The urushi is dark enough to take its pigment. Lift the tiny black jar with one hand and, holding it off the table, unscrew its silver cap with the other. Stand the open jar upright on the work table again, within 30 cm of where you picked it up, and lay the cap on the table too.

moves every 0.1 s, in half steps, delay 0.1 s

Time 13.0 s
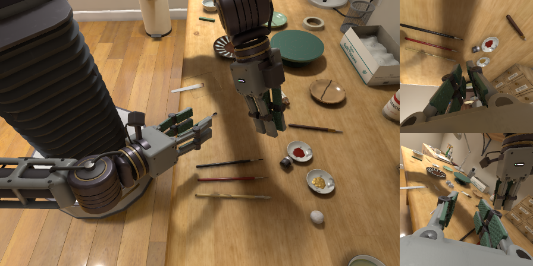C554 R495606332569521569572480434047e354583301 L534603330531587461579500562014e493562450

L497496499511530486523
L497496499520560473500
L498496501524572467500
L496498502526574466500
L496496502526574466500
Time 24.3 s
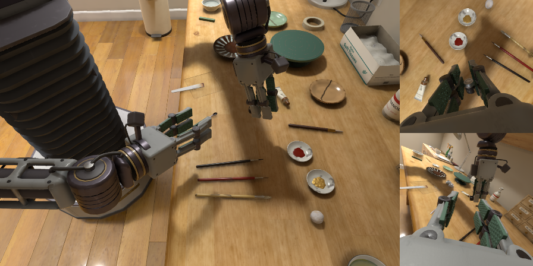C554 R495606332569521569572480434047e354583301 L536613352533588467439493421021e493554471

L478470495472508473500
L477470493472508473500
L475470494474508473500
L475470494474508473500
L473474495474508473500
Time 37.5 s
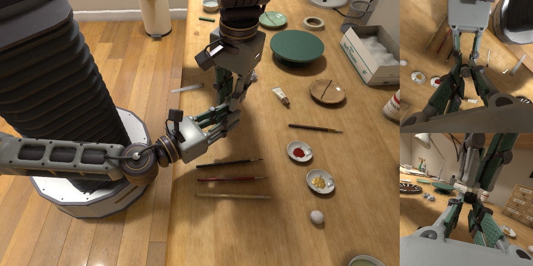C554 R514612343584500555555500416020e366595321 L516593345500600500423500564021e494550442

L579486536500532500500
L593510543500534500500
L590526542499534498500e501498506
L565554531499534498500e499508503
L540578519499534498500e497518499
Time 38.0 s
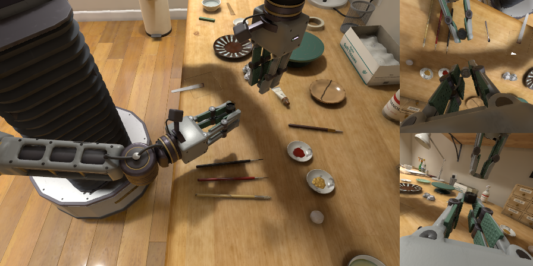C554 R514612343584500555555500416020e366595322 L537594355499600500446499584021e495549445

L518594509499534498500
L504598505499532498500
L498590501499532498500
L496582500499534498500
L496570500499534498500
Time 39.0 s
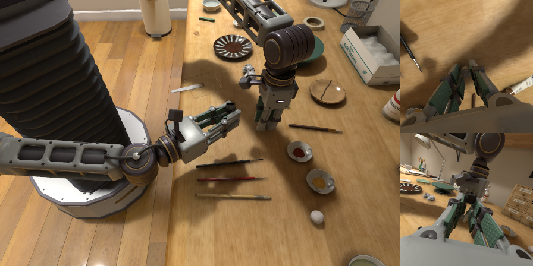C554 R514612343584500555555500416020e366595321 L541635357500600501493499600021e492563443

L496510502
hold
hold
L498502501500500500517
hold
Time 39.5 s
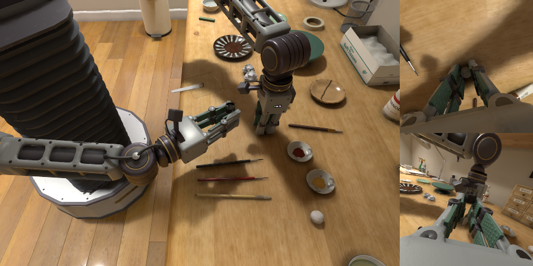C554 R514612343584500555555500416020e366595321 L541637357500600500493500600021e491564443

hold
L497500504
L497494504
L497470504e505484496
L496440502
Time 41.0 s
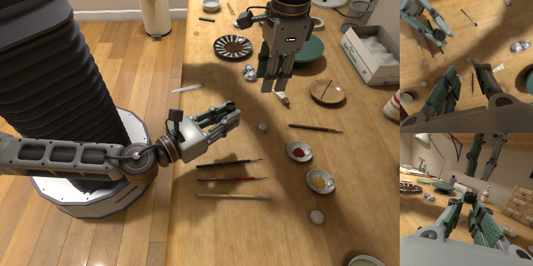C554 R514612343584500555555500416020e366595321 L533590353501600500493500600038e495547445

L415504465
L426512469e496508478
L448526478
L473538489
L489538496
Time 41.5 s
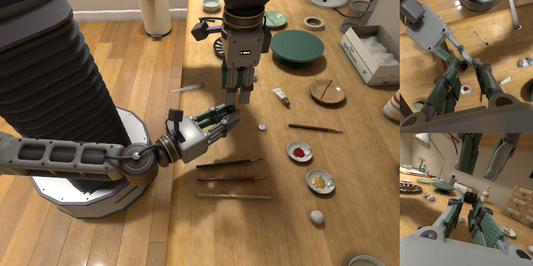C554 R514612343584500555555500416020e366595322 L515594345501600500493500600038e494550443

L496528500
L496514502
hold
hold
hold
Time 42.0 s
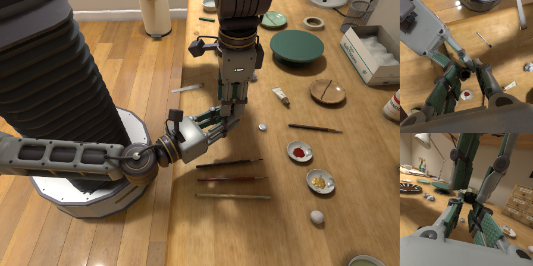C554 R514612343584500555555500416020e366595322 L514600345500600500493500600038e494552443

L498498501500500500475
hold
hold
hold
hold
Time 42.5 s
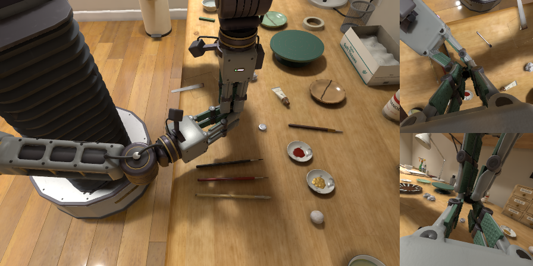C554 R514612344584500555555500416020e366595322 L515600345500600500493500600017e494552443

hold
hold
hold
R496496497500500500530
hold
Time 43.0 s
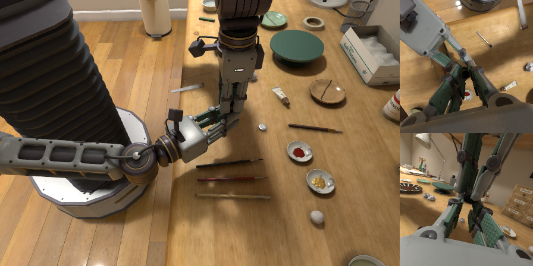C554 R514612343584500555555500416024e366595321 L515600345500600500493500600017e494552443

hold
hold
hold
hold
R483496492
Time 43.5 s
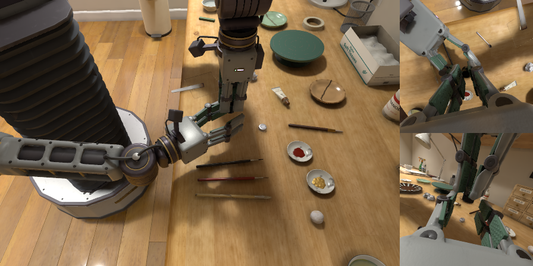C554 R514612343584500555555500416051e366595321 L515600345500600500493500600017e494552443

R459496477
R432498459
R415496447
R408496441 L496510500
R409496443 L496536502
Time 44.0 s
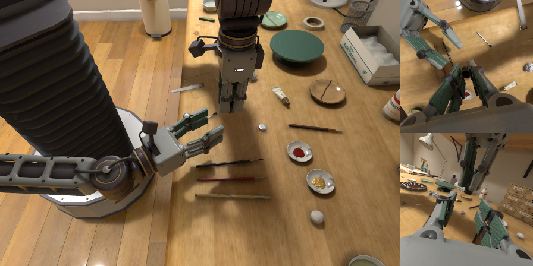C554 R497612332584500554554500416051e348598311 L514601345500600500493500600017e494553443

R419496450 L496560502
R434496458e445498473 L498572501
R453496471e466496483 L496572502e495522494
R478496486 L496564502
L496556502
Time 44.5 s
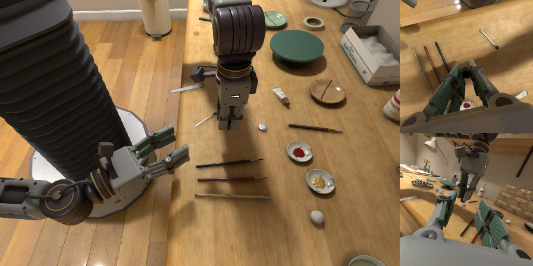C554 R482612323584500555555500416051e334598305 L514619345500600500493500600017e493559443

R499498503 L496552502
L496542502
L497534499
L496528502
L496522502
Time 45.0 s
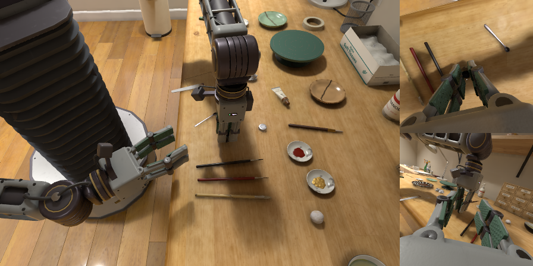C554 R483612323584500555555500416051e334599305 L514631345500600500493500600017e491563443

L498510501
L498502501
hold
hold
L498500501
L498502501
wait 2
L498502501502500499529
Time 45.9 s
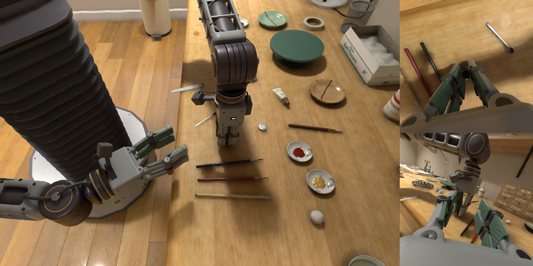C554 R482612323584500555555500416051e334599305 L514633345500600500493500600017e491564442

hold
hold
hold
hold
hold
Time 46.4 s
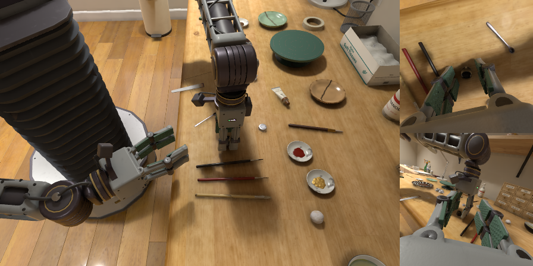C554 R483612323584500555555500416051e334599305 L514634345500600501493499600046e491564442

L498482501
L498454501
L495426503e508472503
L488408508e511466508
L482402517e509468515
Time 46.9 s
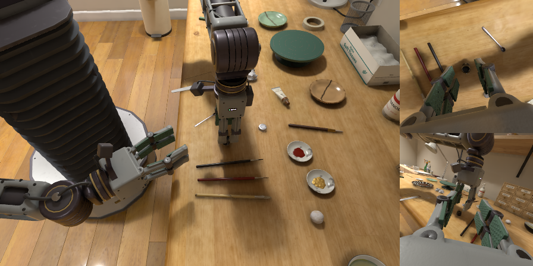C554 R483612323584500555555500416051e334599305 L513621346501600500493500600046e493559444

L476406524e508472518
L474416525e507476519
L476434524e505482515
L483454515e502488510
L490480507e501494497
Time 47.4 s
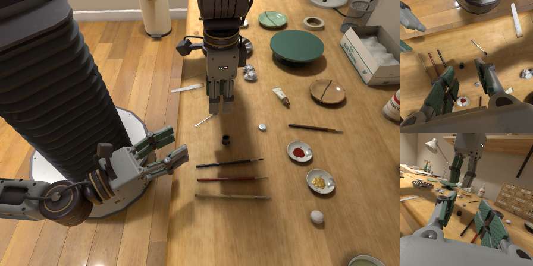C554 R483612323584500555555500416051e334599305 L508601352501600500493500600046e495553451

L495494503
hold
hold
hold
hold
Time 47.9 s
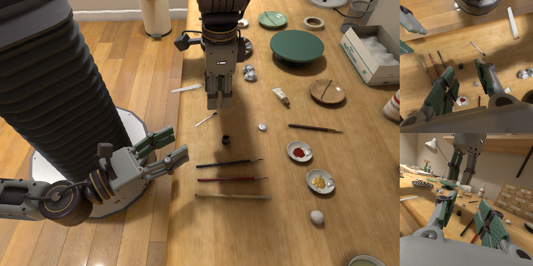C554 R483612323584500555555500416051e334599305 L507601352500600501493499600046e495553451

hold
hold
hold
hold
hold
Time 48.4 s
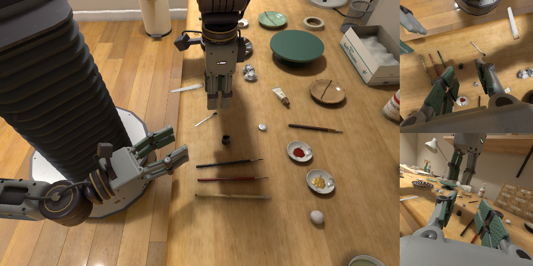C554 R483612323584500555555500416051e334599305 L507601352500600501493499600046e495553451

done
